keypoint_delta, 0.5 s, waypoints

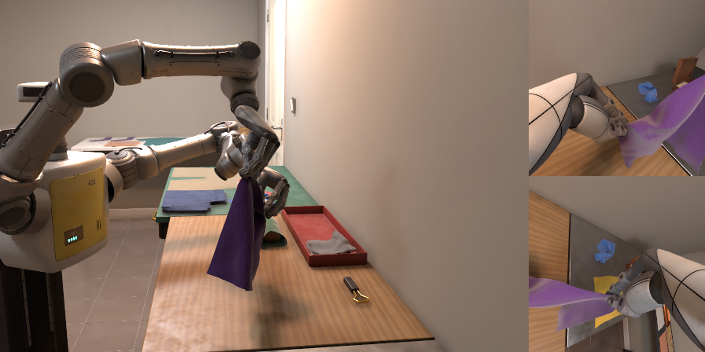R -32 218 1029, -33 89 -30, 81 11 -58, 0, tips 18 49 133, 26 57 136, 3 48 134, -12 51 131. L 8 339 1183, -19 65 -74, -97 0 25, 0, tips 17 -41 136, 24 -52 135, 9 -52 136, -11 -51 131. Base. Camera 571, 0 21 98, 100 -1 0

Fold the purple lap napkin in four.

R517500516467475481465477479t503526487i493478490m502493496r500501500 L490527497504470477504470479t505464483i496516493m497510494r500500500 B500500500
